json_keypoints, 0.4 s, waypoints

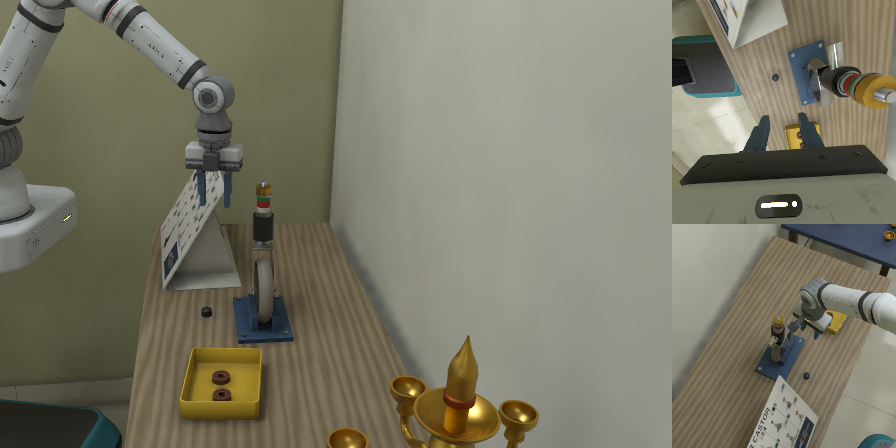R 577 -50 293, 1 0 -100, 100 4 1, 41. Camera 893 -1371 767, -4 93 -36, 100 7 6
{"arm": {"points": [576.5, -49.7, 413.1, 547.1, -50.8, 292.9, 607.6, -48.4, 293.3]}}

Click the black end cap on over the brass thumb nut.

{"arm": {"points": [564.1, -48.9, 385.0, 538.1, -62.7, 264.8, 591.5, -34.1, 265.2]}}
